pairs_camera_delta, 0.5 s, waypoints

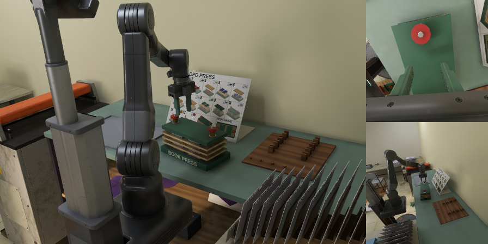R 2 -50 1577, 7 92 38, 78 -29 55, 48. Base. Camera 760, -7 -92 -39

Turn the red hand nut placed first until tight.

position x=-39 y=+1 z=+44 rotation rx=-1.2 ry=-16.2 rz=-6.4 | base forward=+0 left=+0 turn_left=+0.0
